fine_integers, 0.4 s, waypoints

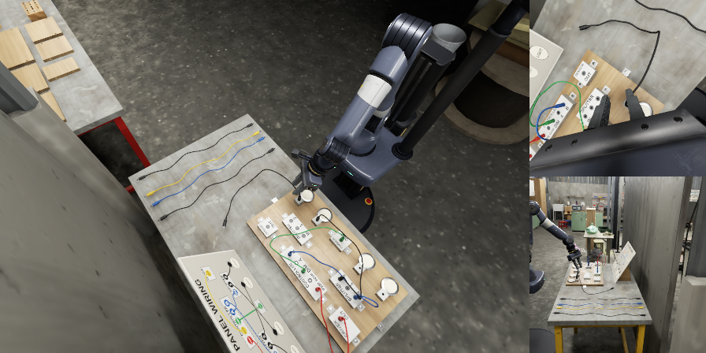R 462 45 148, 38 -17 -91, -60 -79 -11, 31. Base. Camera 841 326 1008, -32 -39 -87, -80 60 3
46242,4520,14755,28676,-9964,6667,3056,0,0,0

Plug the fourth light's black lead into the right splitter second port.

53098,1569,15363,26740,-17354,3667,3056,-2,-17,1
